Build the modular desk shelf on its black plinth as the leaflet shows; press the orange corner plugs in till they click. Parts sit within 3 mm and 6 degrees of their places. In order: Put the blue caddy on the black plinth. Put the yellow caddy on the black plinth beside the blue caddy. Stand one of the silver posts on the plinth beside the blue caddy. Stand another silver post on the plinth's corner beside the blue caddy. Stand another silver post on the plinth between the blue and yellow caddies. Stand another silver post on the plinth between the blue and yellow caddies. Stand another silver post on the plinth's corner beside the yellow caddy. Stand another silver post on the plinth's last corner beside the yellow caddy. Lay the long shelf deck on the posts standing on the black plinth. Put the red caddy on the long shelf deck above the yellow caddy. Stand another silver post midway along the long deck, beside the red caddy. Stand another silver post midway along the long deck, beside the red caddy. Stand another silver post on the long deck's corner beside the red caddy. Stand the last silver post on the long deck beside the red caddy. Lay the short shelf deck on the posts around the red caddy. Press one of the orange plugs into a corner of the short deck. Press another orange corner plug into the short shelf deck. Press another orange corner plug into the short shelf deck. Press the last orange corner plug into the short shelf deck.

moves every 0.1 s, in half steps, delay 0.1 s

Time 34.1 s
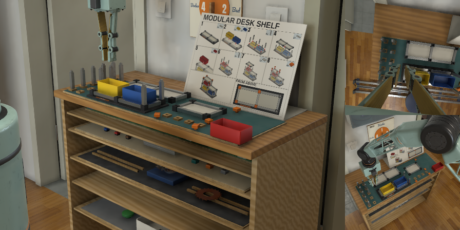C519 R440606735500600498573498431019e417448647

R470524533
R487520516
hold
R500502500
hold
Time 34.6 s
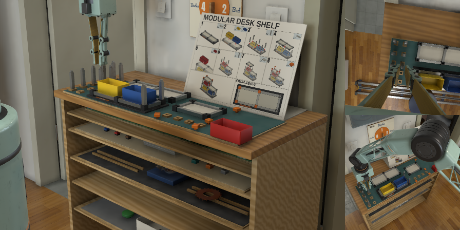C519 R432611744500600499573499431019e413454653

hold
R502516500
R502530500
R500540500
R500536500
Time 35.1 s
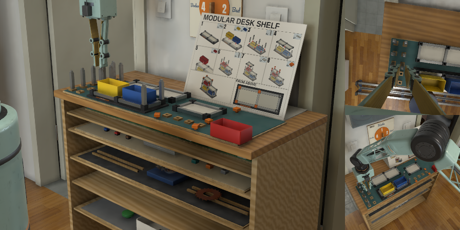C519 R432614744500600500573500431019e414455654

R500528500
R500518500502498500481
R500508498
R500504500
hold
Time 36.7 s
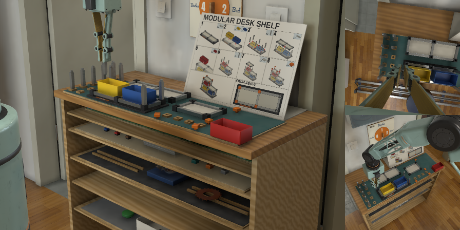C519 R439603726499600503573502432011e416441641

R535458409
R535462407
R535476405
R535496407
R531530418
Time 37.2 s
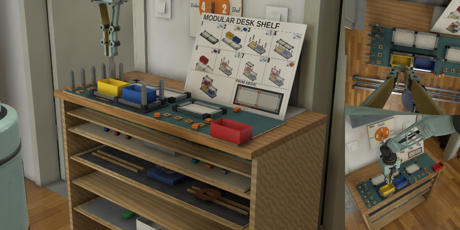C519 R448594702499600503573502432011e421425624

R526558436
R515572462
R507570483
R501552494
R500532500
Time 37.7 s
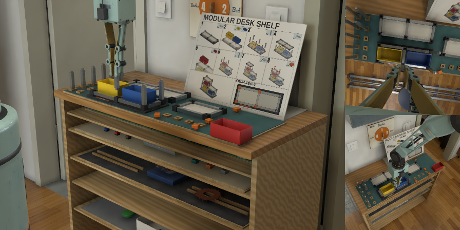C519 R452609690499600500573501432011e427428625

R498512500500500498500
R500504500
R500500500
hold
hold
R500508500
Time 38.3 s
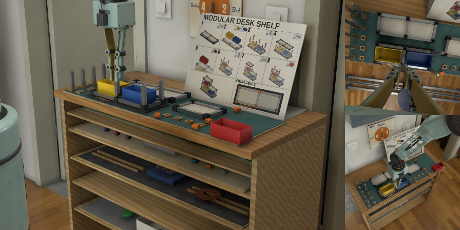C519 R452612690500600500573500432011e428430627

R500516500
R500518500
R500516500
R500510500
hold
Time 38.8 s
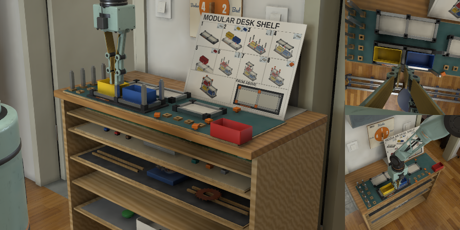C519 R452615690500600500573500432011e428432629

hold
hold
R500502500500500500511
hold
hold
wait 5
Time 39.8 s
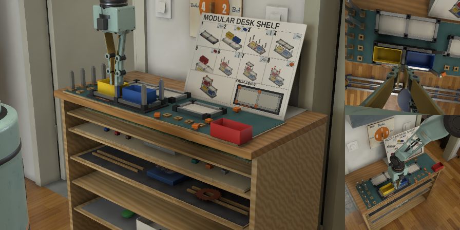C519 R452616690500600500573500432012e428432629

R500496500
R500480500
R500460502
R501440514
R501430531
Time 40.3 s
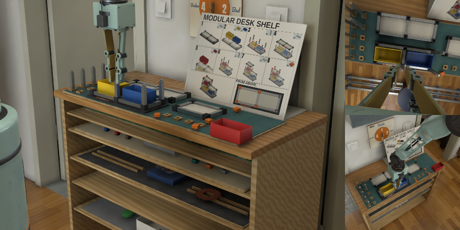C519 R452612690500600500573500432022e428430627

R498440557
R492460580
R485486595
R478502600
R476514601
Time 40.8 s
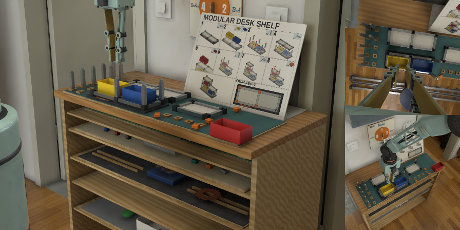C519 R451599706500600500573500432022e423430628

R476520601
R476522599
R476524599
R478526598
R481528596
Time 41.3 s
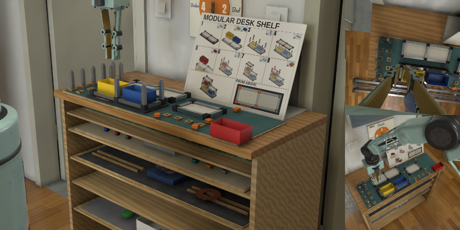C519 R445603732500600498573499432022e420445644

R485528585
R486526569
R492522543
R496520524
hold
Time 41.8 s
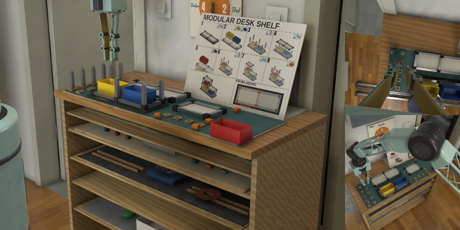C519 R441609752500600498573499432022e418461656

R500504502
hold
hold
R500514500
R500530500
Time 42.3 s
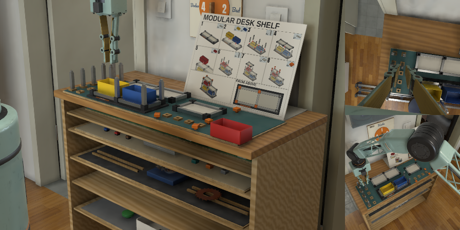C519 R441611753500600500573500432022e418461657

R500540502
R500536500
R500526500
R500518500500500500478
R500508500
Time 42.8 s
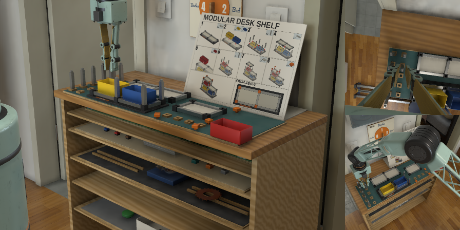C519 R441619753500600500573500432022e419466659

R500506500
hold
hold
hold
hold
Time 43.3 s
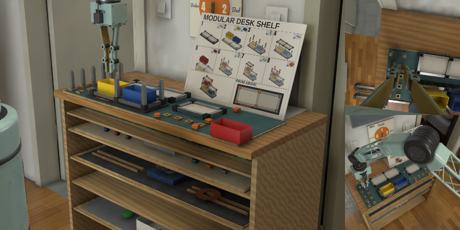C519 R441620753500600500573500432011e419466660

R500480500
R503458494
R516438468
R533440439
R546456415
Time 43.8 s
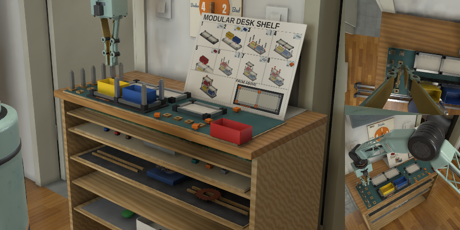C519 R443612749500600501573500432011e419460656

R550476405
R550498403
R550506401
R552510402
R552512404
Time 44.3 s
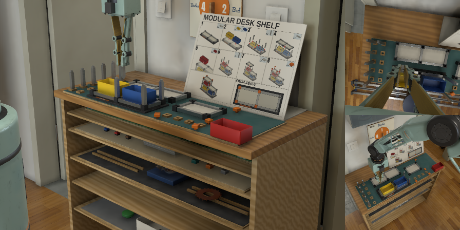C519 R456608723500600502573502432011e427444642

R546514413
R539516428
R525514452
R514516476
R503510492
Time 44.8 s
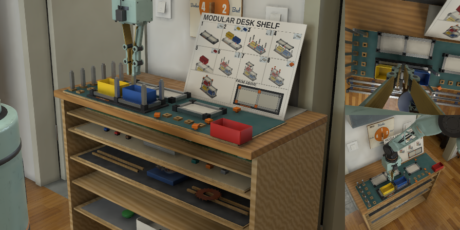C519 R466612705499600501573501432011e435438633

hold
R500500500
hold
hold
hold
R500508500
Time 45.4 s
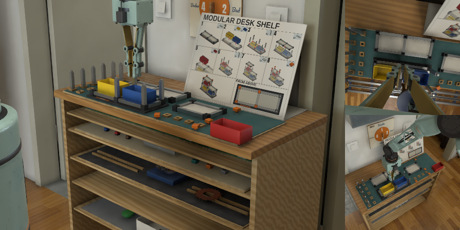C519 R466613704500600500573500432011e435439633

R500514500
R500518500
R500516500
hold
hold
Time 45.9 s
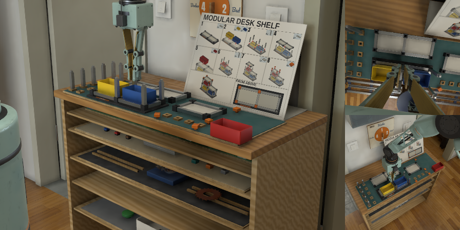C519 R466616704500600500573500432011e436441635

R500502500
hold
R500502500500500500511
hold
hold
hold
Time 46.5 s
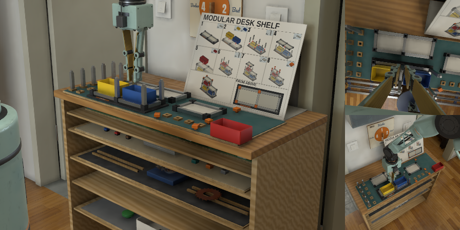C519 R466616704500600500573500432022e436441635

R500496500
R500478500
R498456502
R489430506
R477418512
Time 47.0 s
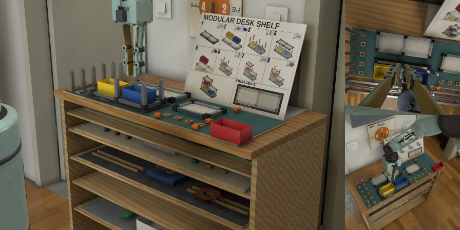C519 R466610704500600500573500432022e435438633

R453426524
R430450536
R413482543
R406500546
R404514546
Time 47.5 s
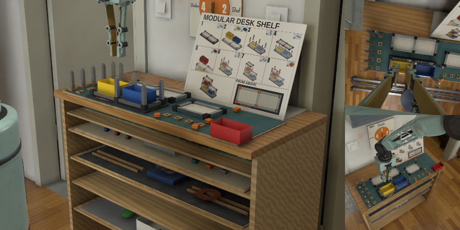C519 R449596713500600500573500432022e423431630

R404520546
R404526546502500502500
R404528546
R407530544
R409532543
